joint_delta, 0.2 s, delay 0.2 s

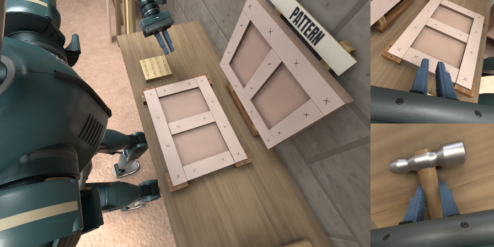R joints 86 81 -104 97 -90 79 -157, 365 -467 14, -13 2 -99, 12 99 0, 24. L joints 100 88 -108 116 -43 51 -69, 396 254 164, 22 -79 -57, -97 -26 -1, 13. Torso joints 350. Base. Camera 252 -264 646, 19 39 -90, 94 -34 5

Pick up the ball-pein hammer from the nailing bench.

R560521568534525627582476 B500500500
